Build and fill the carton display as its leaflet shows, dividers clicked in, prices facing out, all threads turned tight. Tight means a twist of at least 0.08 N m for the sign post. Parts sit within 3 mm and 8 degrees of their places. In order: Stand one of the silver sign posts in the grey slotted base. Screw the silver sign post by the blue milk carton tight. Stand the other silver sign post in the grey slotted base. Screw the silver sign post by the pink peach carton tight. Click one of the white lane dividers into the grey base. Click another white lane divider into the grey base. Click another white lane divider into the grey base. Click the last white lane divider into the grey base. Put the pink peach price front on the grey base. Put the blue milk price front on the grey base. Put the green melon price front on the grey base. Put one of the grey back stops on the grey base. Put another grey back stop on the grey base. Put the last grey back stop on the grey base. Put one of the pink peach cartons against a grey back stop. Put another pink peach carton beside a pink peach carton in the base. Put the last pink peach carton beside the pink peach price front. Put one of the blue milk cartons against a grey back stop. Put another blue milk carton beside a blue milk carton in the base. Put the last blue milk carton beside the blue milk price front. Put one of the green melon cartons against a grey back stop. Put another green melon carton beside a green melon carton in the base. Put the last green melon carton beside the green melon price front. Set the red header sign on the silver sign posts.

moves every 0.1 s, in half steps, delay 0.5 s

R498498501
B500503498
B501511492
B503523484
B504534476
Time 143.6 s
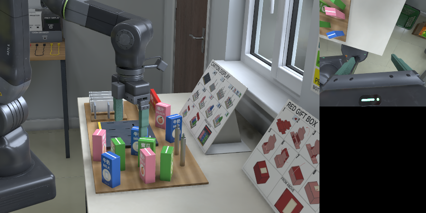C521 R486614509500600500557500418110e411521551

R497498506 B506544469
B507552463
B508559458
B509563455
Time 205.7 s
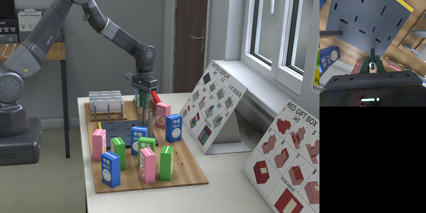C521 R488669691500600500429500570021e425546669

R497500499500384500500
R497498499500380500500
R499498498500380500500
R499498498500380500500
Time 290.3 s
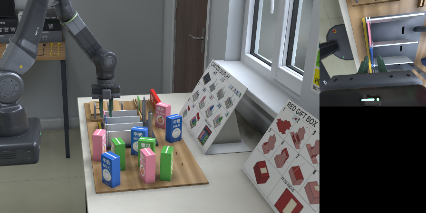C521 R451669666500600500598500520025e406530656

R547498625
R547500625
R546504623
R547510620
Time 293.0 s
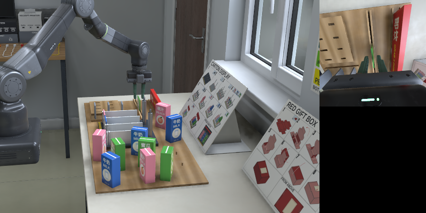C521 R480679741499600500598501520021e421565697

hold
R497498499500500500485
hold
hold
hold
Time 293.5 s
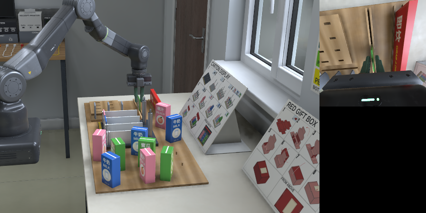C521 R480681741500600500598500520015e421565697

hold
R498498497
hold
hold
R498480497
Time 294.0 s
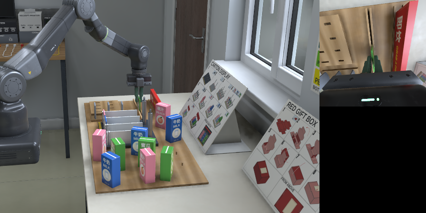C521 R480681741500600500598501520003e421565697

R498458497
R497426490
R493406479
R486404451
R478418420
R471442390500500500500
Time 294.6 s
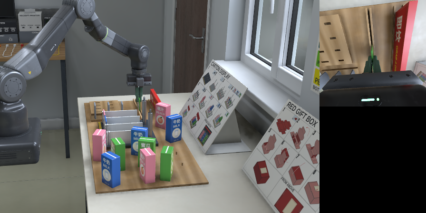C521 R480679741500600500598500520003e420563696

R464464374
R461482366
R460494364
R461498361
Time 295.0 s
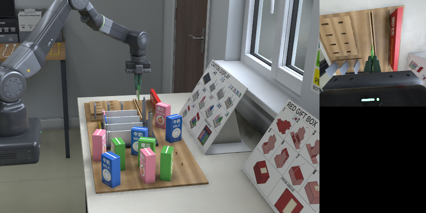C521 R478662736500600500598500520003e416553689

R461498361
R461498361
R460500364
R460502364
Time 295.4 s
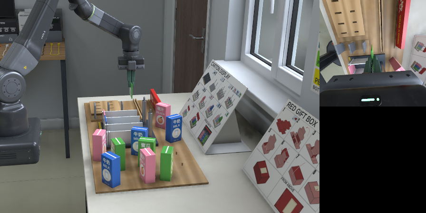C521 R470654707500600500598500520003e407535669

R461506366
R468512382
R475520406
R486534446
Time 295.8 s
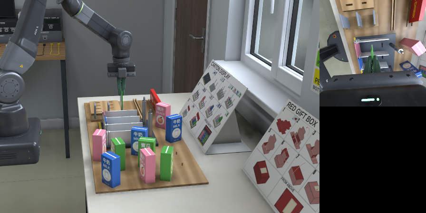C521 R462654678500600501598500520003e401528654

R494542481
R499528498
hold
hold
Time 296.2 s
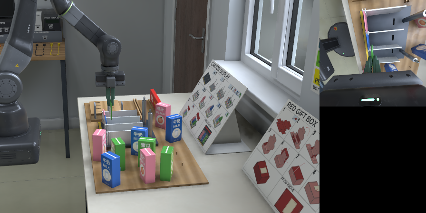C521 R455656651500600501598500520003e398525643

R499500498
hold
R500502500
R499504503
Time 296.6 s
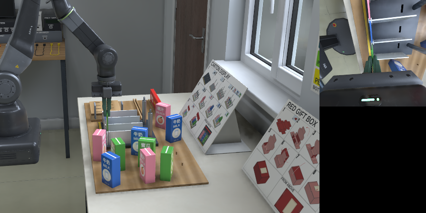C521 R454662647500600500598500520003e403526644

R499508503
R499512503
R500498500
R500498500
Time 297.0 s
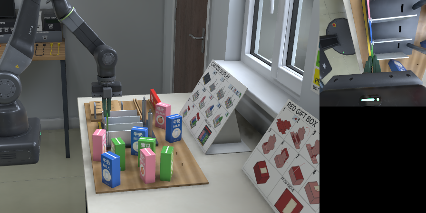C521 R454662647500600500598500520003e403527644

hold
hold
hold
hold
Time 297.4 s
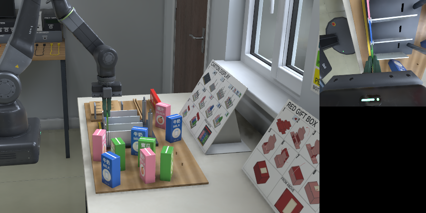C521 R454662647500600499598500520003e403527645

R498502501
hold
R498504501
hold
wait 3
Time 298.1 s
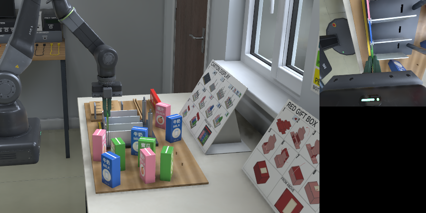C521 R454662647500600499598500520003e403527645

hold
R497506499
hold
R498502501
R498500501
R500502500
R500504500
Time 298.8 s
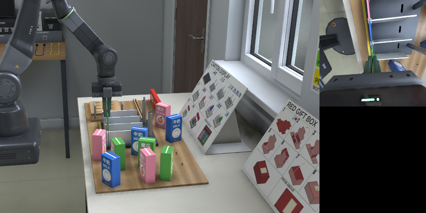C521 R454662647500600499598500520003e403527645

R500504500502498499500
R498504501
R497504499
R498504501
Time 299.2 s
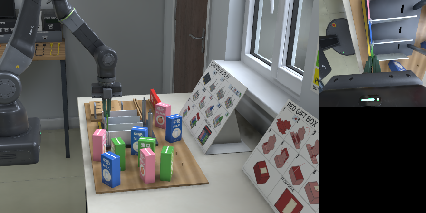C521 R454663647500600500598500520003e404527645

R500504500
R500504500
R500504500
R498504501
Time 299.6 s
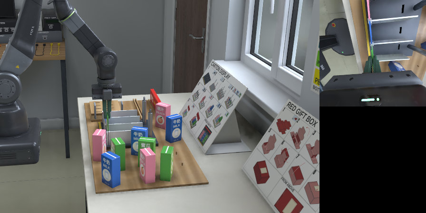C521 R454664647500600500598500521003e405527645

R497506499
R497506499
R500504500
R500504500
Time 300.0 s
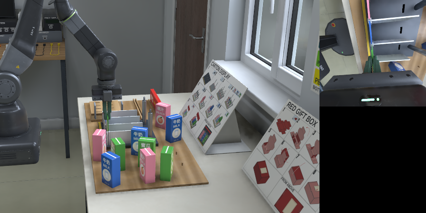C521 R454665647500600500598500521003e406528646

R500504500
R497504499
R497504499
R498504501
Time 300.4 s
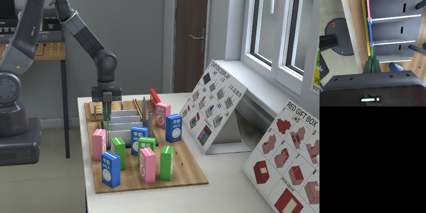C521 R454667647500600501598500521003e406528646

R500504500
R500506500
hold
R497504499
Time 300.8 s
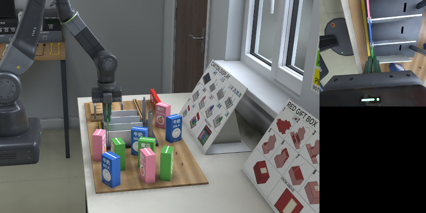C521 R454668647500600501598500521003e408529646

R497504499499500498500
R500506500
R500506500
R500504500
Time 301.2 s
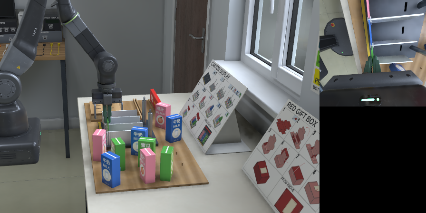C521 R454669647500600500598500521003e409530647

R497504499
R497504499
R497504499501500502500
R500504500
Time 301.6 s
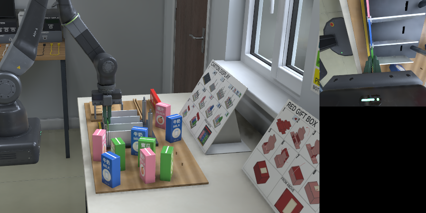C521 R454670647500600500598500521003e410530648

R500506500
hold
R497504499
R497504499
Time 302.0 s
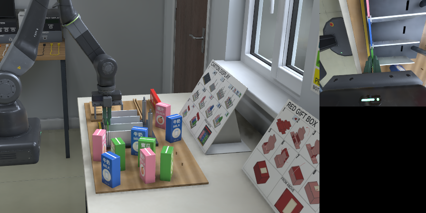C521 R454671647500600500598500521003e411531648

R498506501
R500504500
R500504500
R497504499
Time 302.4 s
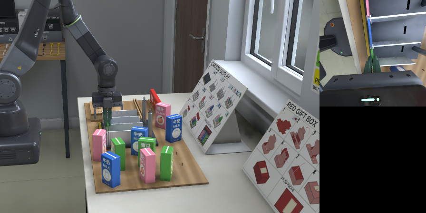C521 R454672647500600500598500521003e412531648

R497504499
R497504499
R500504500
R500504500
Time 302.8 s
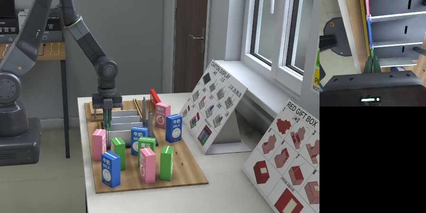C521 R454674647500600500598500521003e413532649

R498506501
R497506499
R497504499
R498504501
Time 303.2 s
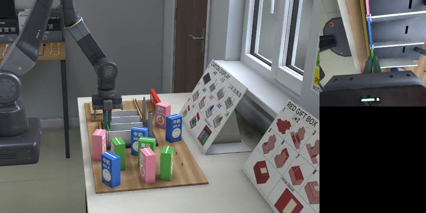C521 R454675647500600500598500521003e414532649

hold
R500506500
hold
hold
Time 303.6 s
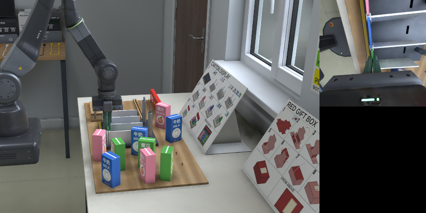C521 R454676647500600500598500521003e415533649

R497504499
hold
hold
R500500500
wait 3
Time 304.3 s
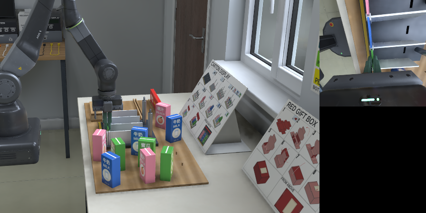C521 R454676647500600500598500521003e415533649

hold
R497506499
R497510499
hold
R499512498
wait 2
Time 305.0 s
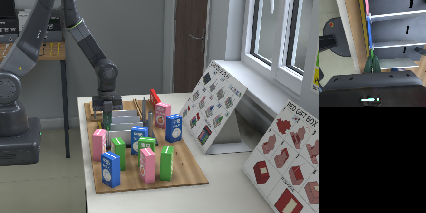C521 R454676647500600500598500521003e415533649

R497506499500500500522
R497498499
R497478499
R499458503
R496450518
R495458540
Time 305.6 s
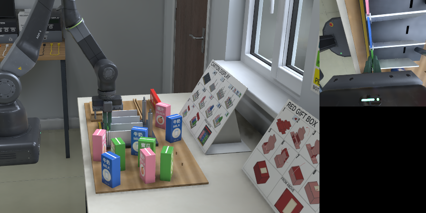C521 R454676647500600500598500521003e415533649

R492470576
R488480610
R485490628
R484496631
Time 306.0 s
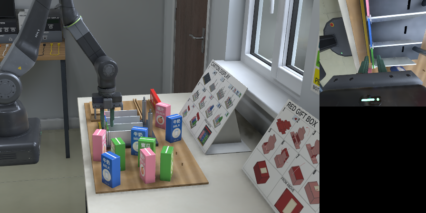C521 R454672648500600500598500521025e411531648

R487500631
R487502631502500499500
R486506630
R485512621
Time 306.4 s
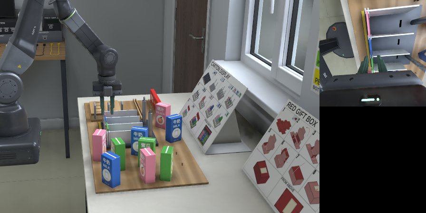C521 R452664666500600500598500521025e402529656

R490520593
R492524559
R497516527
hold
